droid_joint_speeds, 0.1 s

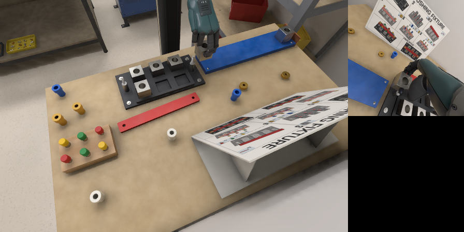R joints 84 51 -88 120 50 -79 75, 528 -114 977, 0 0 -100, 100 -4 0, 38, tips 14 21 124, 24 74 125, 7 74 125, -10 43 56, -22 42 51. Torso joints 695. Base. Camera 920 -376 1386, -43 17 -89, 37 93 0

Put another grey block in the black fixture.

[-0.08, 0.62, 0.11, -0.09, 0.19, 0.46, -0.62, 0.76, 0.000, 0.000, 0.000, 0.000, 0.000, 0.000, 0.000, 0.000, 0.000, 0.000, 0.000, 0.000, 0.000, 0.000, 0.000, 0.000, 0.000, 0.000, 0.00]
